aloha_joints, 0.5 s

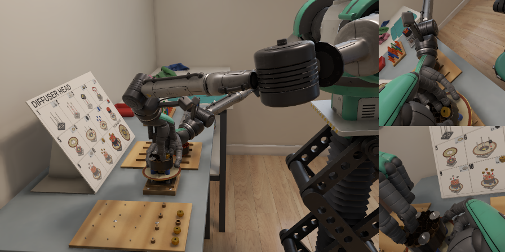R joints 42 25 -67 85 31 -17 85, 528 96 878, 1 86 -51, 100 -1 1, 44, tips 18 7 125, 16 88 126, 6 44 72, -10 41 64, -21 39 58. L joints 84 42 -94 75 122 -68 -79, 510 142 932, 0 0 -100, 20 98 0, 21, tips 15 -29 124, 24 -64 125, 7 -65 125, -10 -40 66, -22 -40 59. Torso joints 312. Base. Camera 372 929 1296, 9 -94 -34, -100 -8 -2
[1.467, 0.728, -1.632, 1.304, 2.137, -1.183, -1.373, 0.22, 0.015, -0.029, 0.124, 0.024, -0.064, 0.125, 0.007, -0.065, 0.125, -0.010, -0.040, 0.066, -0.022, -0.040, 0.059, 0.733, 0.443, -1.167, 1.478, 0.543, -0.292, 1.488, 0.46, 0.018, 0.007, 0.125, 0.016, 0.088, 0.126, 0.006, 0.044, 0.072, -0.010, 0.041, 0.064, -0.021, 0.039, 0.058, 0.312, 0.000, 0.000, 0.000]

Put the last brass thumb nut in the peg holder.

[1.486, 0.374, -1.645, 0.844, 2.088, -1.746, -2.148, 0.10, 0.015, -0.034, 0.124, 0.024, -0.059, 0.125, 0.007, -0.059, 0.125, -0.010, -0.040, 0.065, -0.021, -0.039, 0.059, 0.733, 0.440, -1.168, 1.475, 0.541, -0.297, 1.487, 0.46, 0.015, 0.007, 0.125, 0.015, 0.087, 0.126, 0.006, 0.044, 0.072, -0.010, 0.041, 0.063, -0.021, 0.039, 0.058, 0.311, 0.000, 0.000, 0.000]
